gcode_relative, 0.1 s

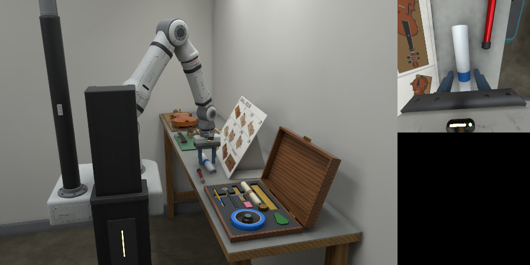R 274 -358 23, 0 0 -100, -6 100 0, 49. Base. Camera -1103 -70 582, 94 -17 -29, -18 -98 -1

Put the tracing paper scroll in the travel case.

G91 G1 X0.1 Y-0.2 Z0.5 A0.0 B0.0 C0.0 S24.5
